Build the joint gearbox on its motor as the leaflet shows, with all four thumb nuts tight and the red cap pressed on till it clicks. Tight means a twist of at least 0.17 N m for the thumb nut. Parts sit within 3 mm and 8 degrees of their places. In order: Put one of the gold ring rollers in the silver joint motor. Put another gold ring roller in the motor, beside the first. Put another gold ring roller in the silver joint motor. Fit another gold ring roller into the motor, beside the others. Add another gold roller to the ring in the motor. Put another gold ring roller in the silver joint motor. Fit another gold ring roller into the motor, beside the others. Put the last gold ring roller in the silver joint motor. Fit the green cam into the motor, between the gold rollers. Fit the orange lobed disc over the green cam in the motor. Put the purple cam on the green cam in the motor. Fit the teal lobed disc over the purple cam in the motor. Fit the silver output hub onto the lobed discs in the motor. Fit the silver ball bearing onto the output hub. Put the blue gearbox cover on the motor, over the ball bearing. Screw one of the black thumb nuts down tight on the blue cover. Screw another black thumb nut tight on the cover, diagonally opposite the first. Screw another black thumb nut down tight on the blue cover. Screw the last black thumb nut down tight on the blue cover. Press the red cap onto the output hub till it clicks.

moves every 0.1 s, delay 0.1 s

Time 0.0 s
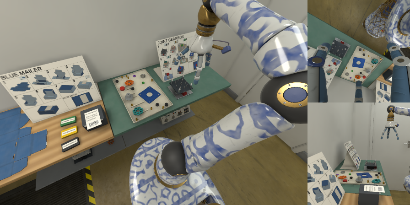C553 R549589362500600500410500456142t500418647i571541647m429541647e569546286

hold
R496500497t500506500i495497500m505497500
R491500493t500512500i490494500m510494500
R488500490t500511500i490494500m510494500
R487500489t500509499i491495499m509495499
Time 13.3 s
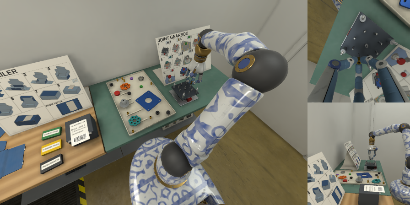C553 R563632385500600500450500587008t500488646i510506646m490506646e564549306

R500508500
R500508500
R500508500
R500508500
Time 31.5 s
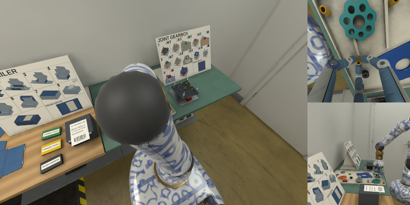C553 R500650337499600500528501596011t500487647i512506647m488507646e498537273

Rt500505500i496498500m504498500
Rt500502499i497499499m503498499
Rt500504497i494497496m505496496
hold
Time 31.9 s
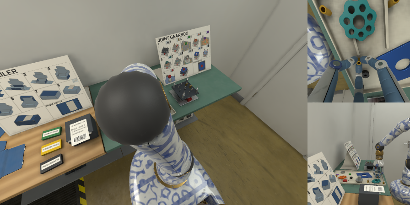C553 R500650337499600500528501596008t500488647i510506647m489507647e498537273

Ri495497497m505497497
R500499500i496497498m505498498
R500494500
R501487501
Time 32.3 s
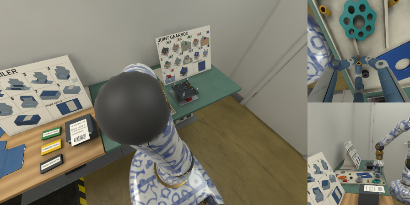C553 R500649337499600500528501596008t500488646i510506646m489506646e498537272

R503478504500497500500
R507470509500494500500
R518472518500491500500e514495506
R527478528499488500500e529490522
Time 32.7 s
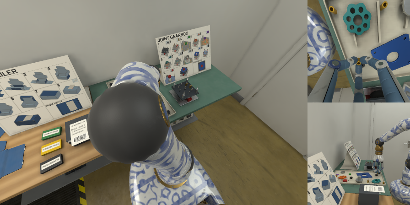C553 R503639340499600500522500598008t500488646i510506646m489507646e498537269

R532481535499485499500e539490530
R533482536500483499500e548492530
R532484534501483500500e559495528
R531484534501483500500e565500527
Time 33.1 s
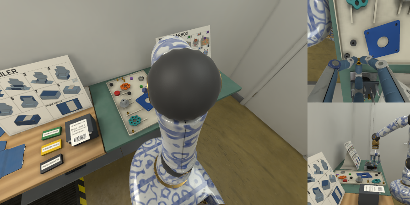C553 R517631354499600499499501600008t500488646i510506646m489507646e515533280

R530485534500482499500e561507527
R531484535501483499500e551511525
R532485535501483499500e543514526
R532486535501483499500e537516526
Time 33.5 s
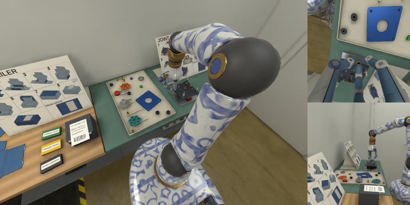C553 R532624371499600499470501595008t500488646i510506646m489507646e545537295

R533491536501483500500e534519529
R532498535500485500500e529521529
R527506530500488499500
R520511523501491499500
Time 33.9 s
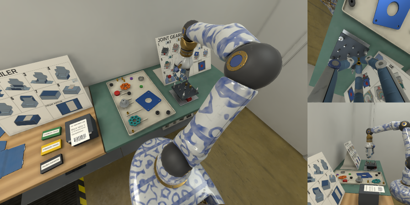C553 R546623386499600498450501587008t500488646i510506646m489507646e558546307

R512512514501494499500
R505510507501497500500
R501506503
hold
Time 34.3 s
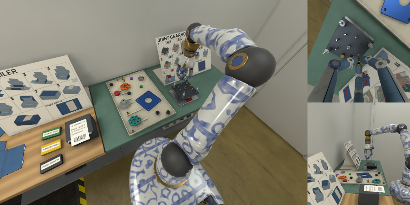C553 R549627390499600499445501584008t500488646i510506646m489507646e562550311

hold
hold
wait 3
R500500500500507500500
R500501500500514500500
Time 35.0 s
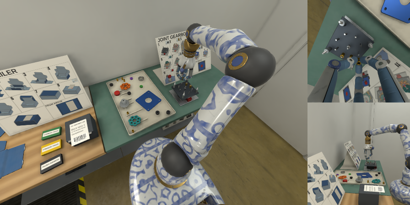C553 R549627390499600499445500584008t500488646i510506646m489507646e562550311

R500501499500517500500
R500501499500516500500t500503499m506498497
R500502500500510499500
R500503500
